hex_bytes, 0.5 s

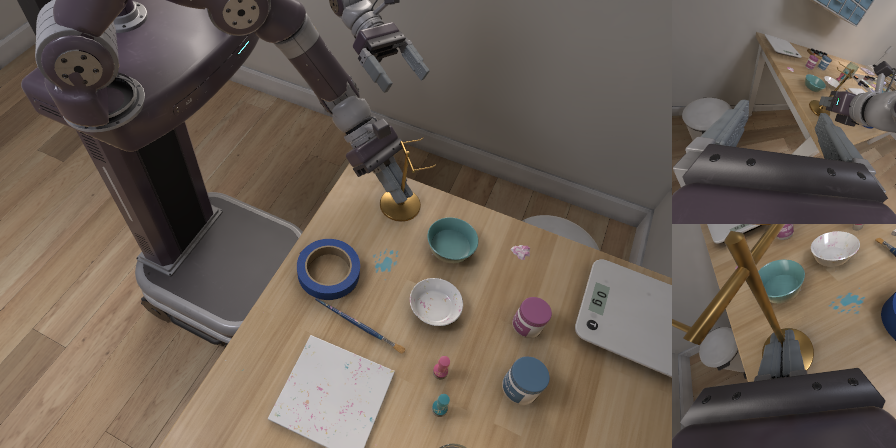R 123 815 647, 54 62 -57, -73 0 -69, 7. L 138 743 896, 52 29 -80, -79 -19 -58, 94. Camera 1610, 0 82 58, 100 0 0

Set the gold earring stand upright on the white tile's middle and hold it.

A1A90A7059547626DAFFF800800800800800800000
